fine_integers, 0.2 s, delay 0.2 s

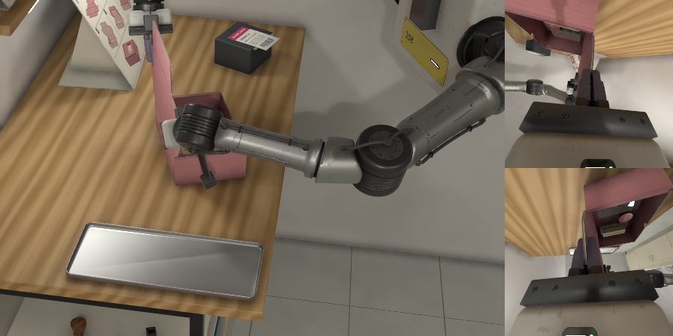R 662 -199 173, 4 45 -89, -99 12 2, 2. L 676 106 168, 0 -79 -62, 100 1 -2, 2. Base. Camera 1013 1424 1123, -28 -75 -60, -95 31 5
66184,-19907,17262,-18339,20703,4570,245,67601,10583,16790,16641,17005,-8280,228,0,0,0

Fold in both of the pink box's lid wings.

64349,-19219,17155,-12880,23783,3039,0,64550,9913,16696,11957,19662,-5766,0,-14,-9,5
